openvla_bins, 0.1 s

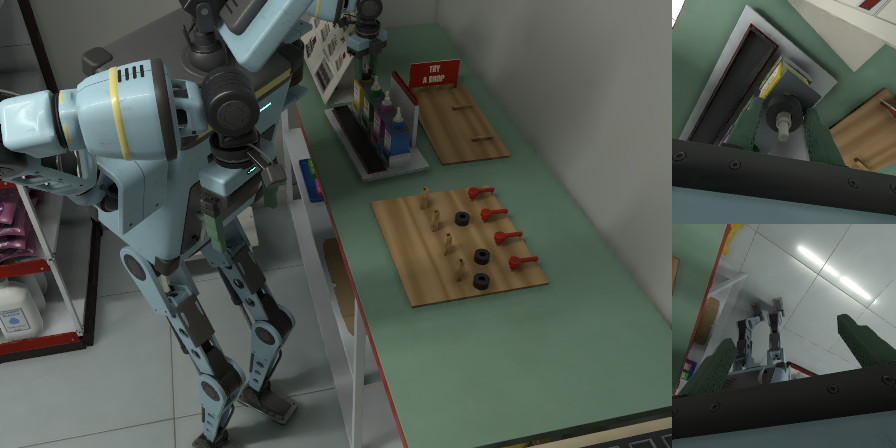R -137 -4 999, 1 75 67, -56 56 -62, 110. L 85 -433 1898, -1 75 67, 75 -43 50, 45. Base. Camera 1091, 0 -75 -67

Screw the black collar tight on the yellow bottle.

128 128 128 128 128 128 255 128 128 128 128 98 102 103 128 128 128
